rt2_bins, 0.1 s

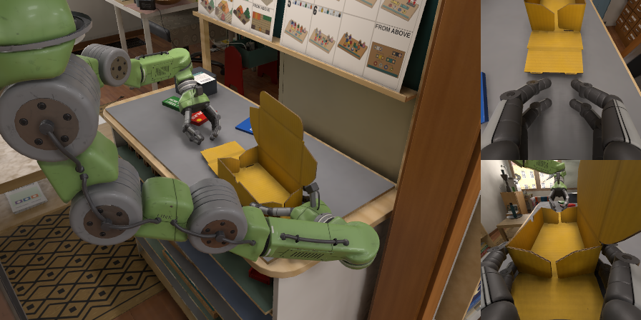R 536 -134 47, 8 97 -23, 100 -9 0, 124, tips 18 -79 140, 18 60 148, -18 60 147, -18 -80 142. L 560 247 38, -9 -70 -71, -99 13 0, 30, tips 18 23 146, 18 -23 147, -18 -23 146, -18 23 146. Base. Camera -8 -737 718, 48 68 -56, 81 -59 -2

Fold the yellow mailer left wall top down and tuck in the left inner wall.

0 127 127 130 131 128 128 34 128 128 128 128 128 128 128 128 128 128 128 128 128 128 128 128 128 128 195 128 128 128 128 128 128 128 128 128 128 128 128 128 128 128
